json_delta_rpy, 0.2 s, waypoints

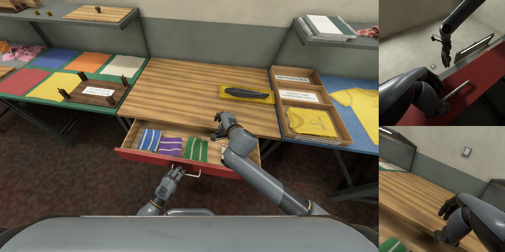R 510 -131 861, 34 22 -91, 94 -16 31, 34, tips 16 21 123, 26 72 124, 6 72 124, -13 40 66. L 329 41 705, 74 -46 -50, -42 26 -87, 25, tips 17 -26 124, 25 -67 125, 6 -68 125, -13 -41 67. Base. Head 0 55. Camera 122 0 1406, 57 0 -82, 0 -100 0

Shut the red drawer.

{"right": {"position": {"x": 0.3, "y": -0.2, "z": -0.1}, "rotation": {"roll": 0.4, "pitch": -0.7, "yaw": 0.0}, "thumb": {"thumb_x": 0.1, "thumb_y": 0.2, "thumb_z": 0.0}, "index": {"index_x": -0.3, "index_y": -0.4, "index_z": 0.0}, "middle": {"middle_x": 0.0, "middle_y": -0.3, "middle_z": -0.1}, "ring": {"ring_x": -0.4, "ring_y": 0.5, "ring_z": -0.4}}, "left": {"position": {"x": 4.9, "y": -3.0, "z": -5.0}, "rotation": {"roll": 0.1, "pitch": 0.1, "yaw": 0.0}, "grip": 0.25, "thumb": {"thumb_x": -0.1, "thumb_y": -0.2, "thumb_z": 0.0}, "index": {"index_x": 0.1, "index_y": 0.2, "index_z": 0.0}, "middle": {"middle_x": 0.0, "middle_y": -0.4, "middle_z": 0.0}, "ring": {"ring_x": -0.1, "ring_y": -0.2, "ring_z": 0.6}}, "base": {"forward": -0.6, "left": 0.0, "turn_left": 0.0}, "head": {"pan": 0.2, "tilt": 0.1}}
